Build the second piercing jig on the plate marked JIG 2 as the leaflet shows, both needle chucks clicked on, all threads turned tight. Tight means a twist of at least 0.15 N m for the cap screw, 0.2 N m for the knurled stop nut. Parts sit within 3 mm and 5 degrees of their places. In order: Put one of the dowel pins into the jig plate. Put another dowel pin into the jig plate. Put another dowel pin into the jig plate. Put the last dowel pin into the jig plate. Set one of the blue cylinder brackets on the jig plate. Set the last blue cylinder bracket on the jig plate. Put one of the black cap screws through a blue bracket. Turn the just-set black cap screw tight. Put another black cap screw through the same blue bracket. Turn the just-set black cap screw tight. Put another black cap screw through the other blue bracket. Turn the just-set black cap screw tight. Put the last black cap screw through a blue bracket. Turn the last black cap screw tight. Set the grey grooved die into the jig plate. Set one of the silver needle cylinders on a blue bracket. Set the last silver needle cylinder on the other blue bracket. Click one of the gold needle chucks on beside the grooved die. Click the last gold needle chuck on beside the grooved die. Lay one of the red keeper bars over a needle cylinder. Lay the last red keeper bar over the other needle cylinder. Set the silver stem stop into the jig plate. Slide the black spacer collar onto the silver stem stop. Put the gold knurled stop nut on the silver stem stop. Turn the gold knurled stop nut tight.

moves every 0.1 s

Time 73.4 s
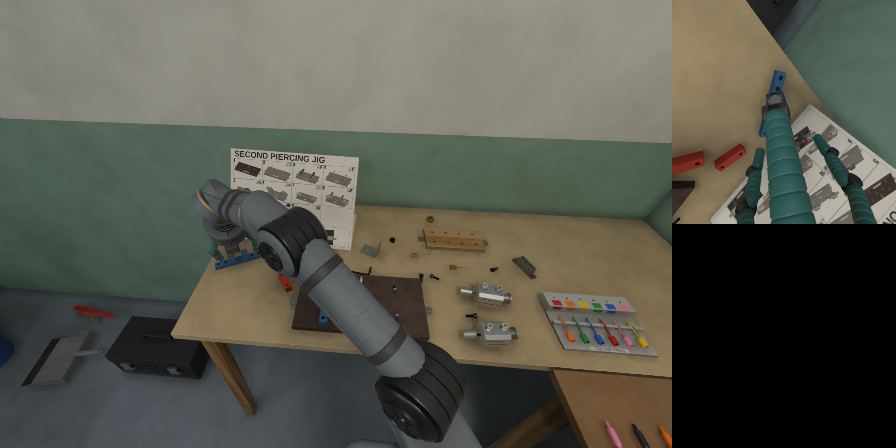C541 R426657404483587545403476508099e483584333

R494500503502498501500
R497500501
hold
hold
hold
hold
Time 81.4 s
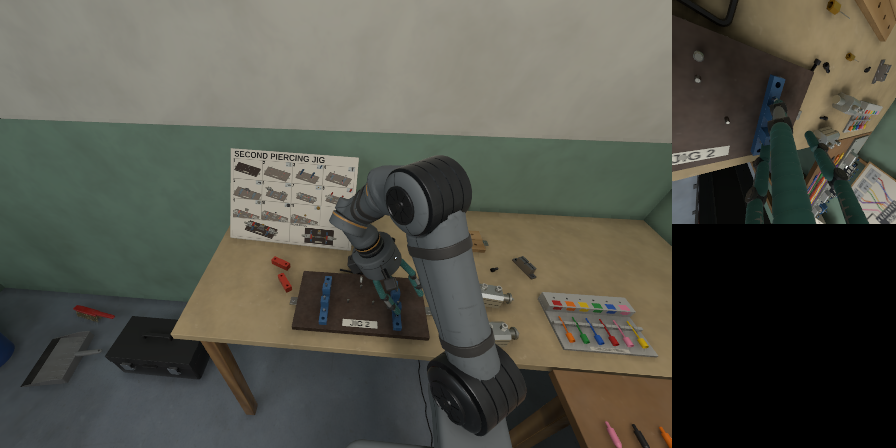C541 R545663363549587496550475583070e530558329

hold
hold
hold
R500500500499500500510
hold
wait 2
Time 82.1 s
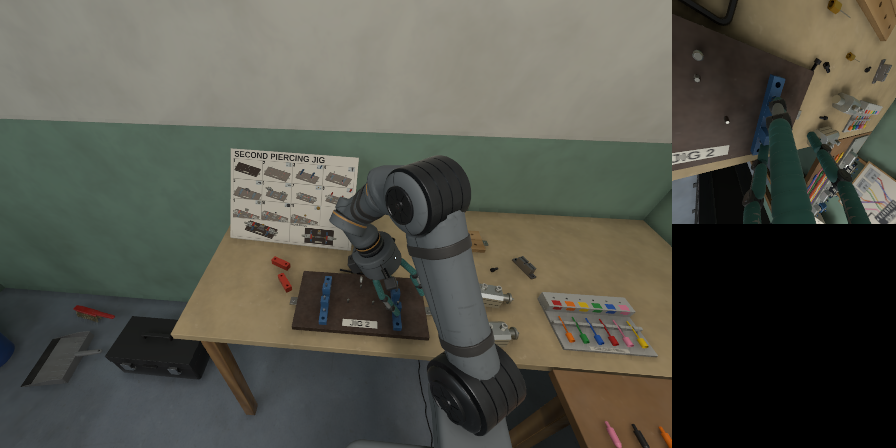C541 R545663363549587495550476583081e530558329

R500498499
R500490499
R500481500
R504472502
R511468505500499499469
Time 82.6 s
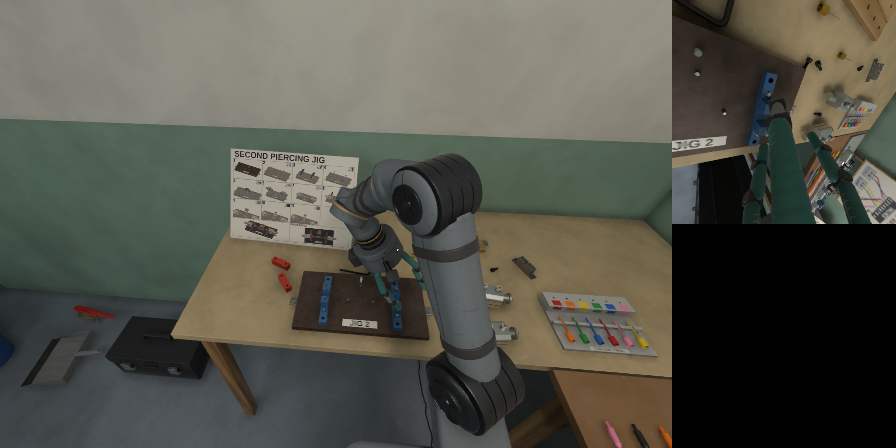C541 R545655363549587495550476583081e532555325

R527478512500496495500
R543492518500492491500
R551503522500491489500
R554508523500490489500
R554510523501490489500
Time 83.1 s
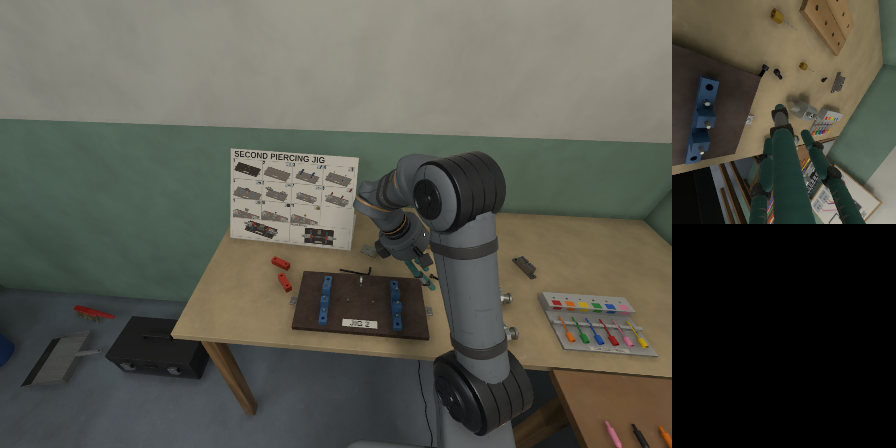C541 R567651373561579503535470589052e540556328

R554510523501490489500
R554509523502490489500
R553509524502490490500
R553510523503490490500
R552510523503490490500
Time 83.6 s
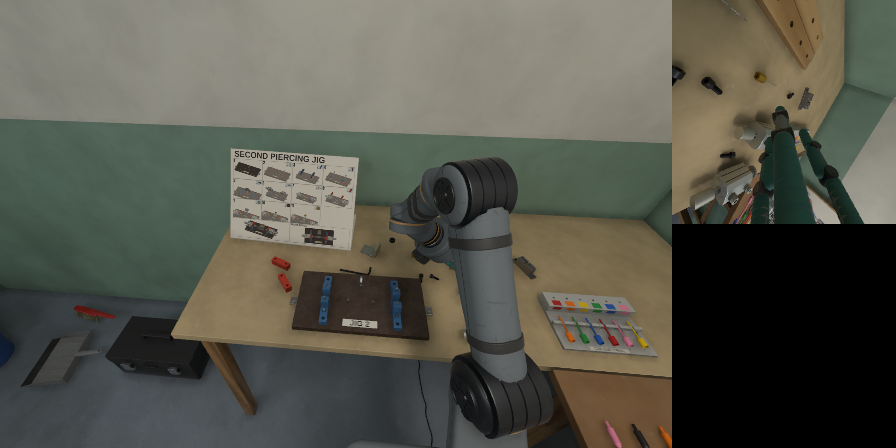C541 R596656385573566516512464592050e550562336

R547510522503490491500
R539511518503492492500
R525516511502495495500
R512518506501497498500
R503513503
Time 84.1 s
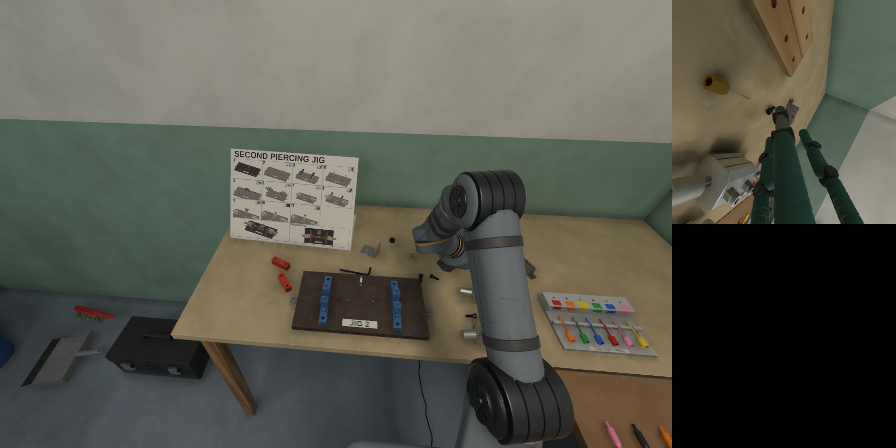C541 R614664393578557527497460592050e559571343

R500507500
R500503499
hold
hold
hold
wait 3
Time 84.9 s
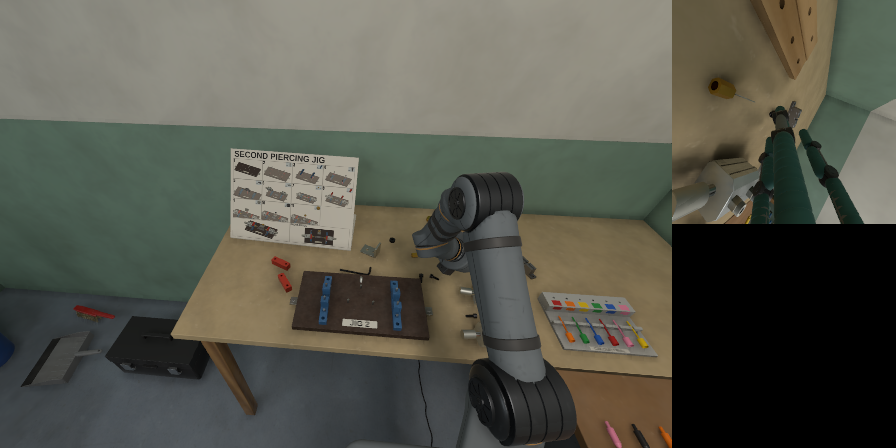C541 R614666393578557528497460592050e560572344

R502500501500498502482
R504500502499495503500
R507500502498493505500
R507503503497492506500
R509508504498494505500
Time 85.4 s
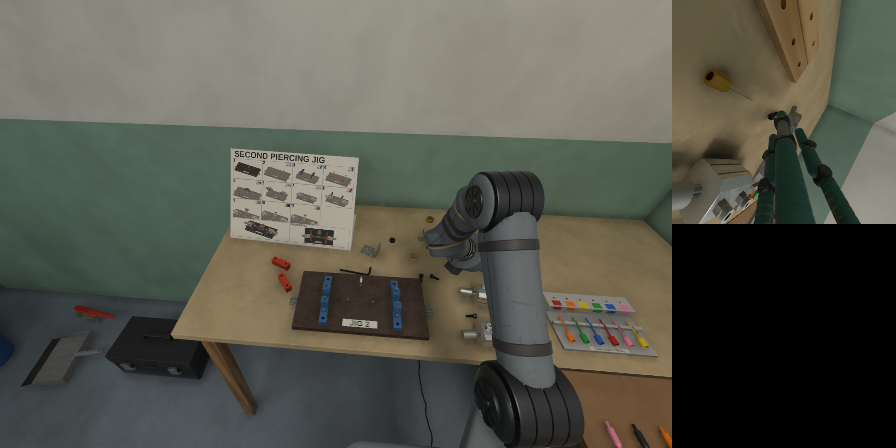C541 R616666394572562532492462592035e565569340

R510513505499496502500
R509516504
R507516504
R505511502
R502505501500500500468
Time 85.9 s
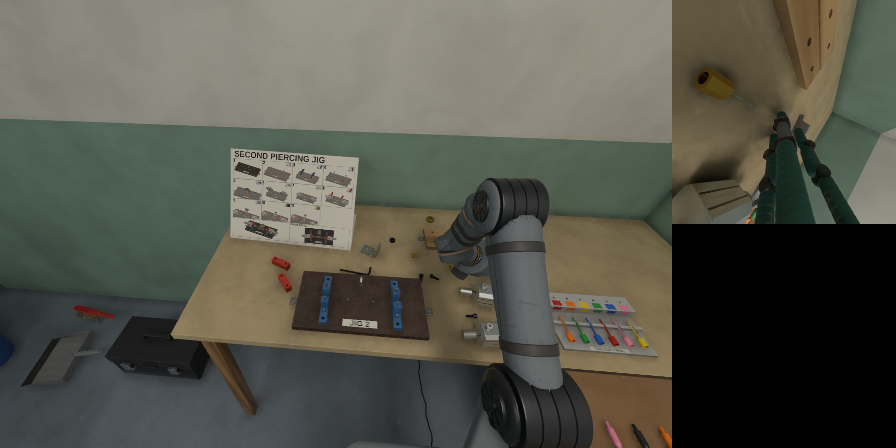C541 R621673396568564535488463592031e570574343

R501502500
R501502500500500501500
hold
hold
hold
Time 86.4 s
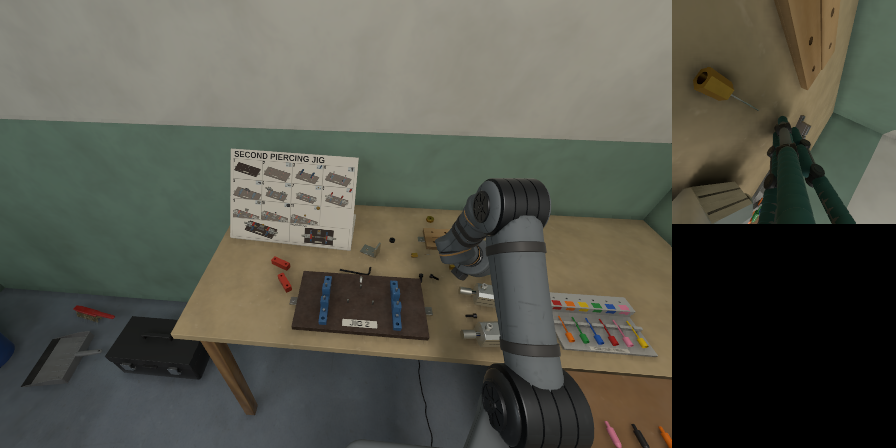C541 R621674396568565535489463592016e570574343

hold
hold
R500491500
R497482499500500501500
R485480496496501507500
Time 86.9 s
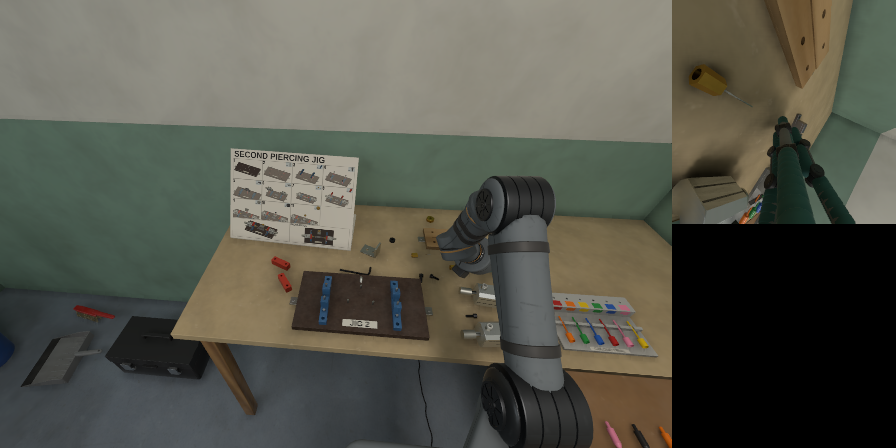C541 R620670396567565535489462592016e570571340

R472482493493501513500
R461488492490500518500
R456495491489500521500
R453498492489501522500
R451498492489501524500
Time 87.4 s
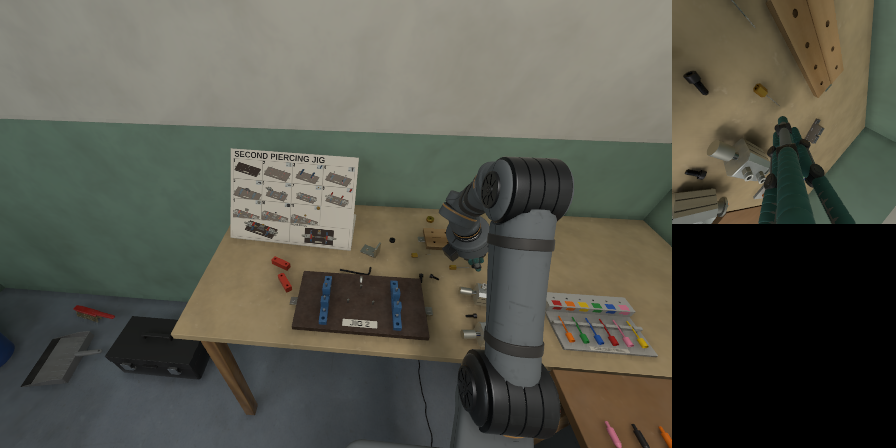C541 R601664391543588521500477597016e565559333

R447498491488500526500
R443498489487499528500
R438497488487500530500
R436496488486500531500
R436495488486500531500
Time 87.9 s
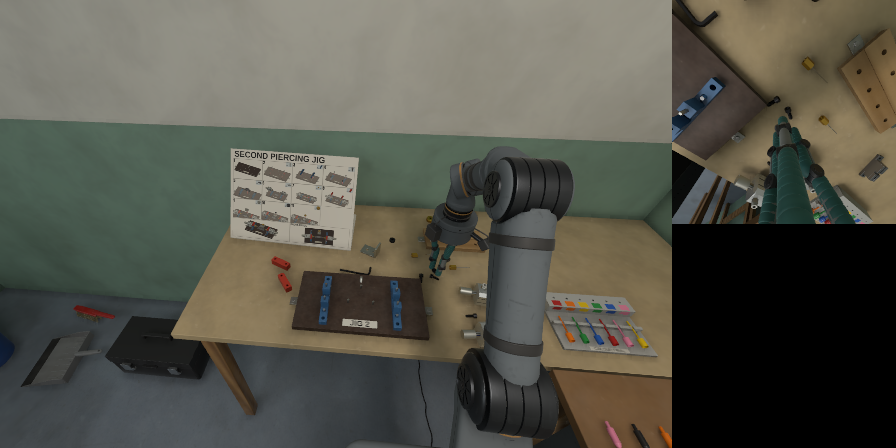C541 R570662385495600497506503600016e567561335

R441495489487500529500
R447495490489501526500
R461499492492501520500
R476505495495500513500
R488507497497500507500
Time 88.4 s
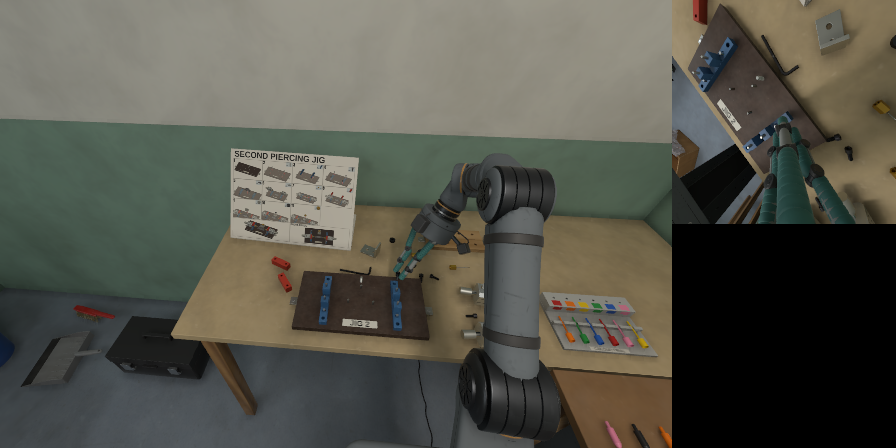C541 R546661380457588480502523597016e570569343

R496506499
hold
R501501500
hold
hold
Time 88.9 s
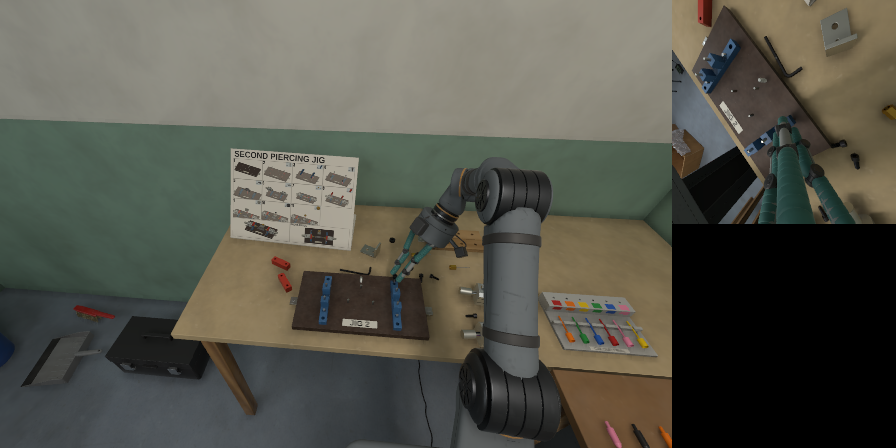C541 R545663380455587479501524597016e570570344

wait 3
R500501500
R500502499499500499500
R500503499498500498500
R500503499
R500503500
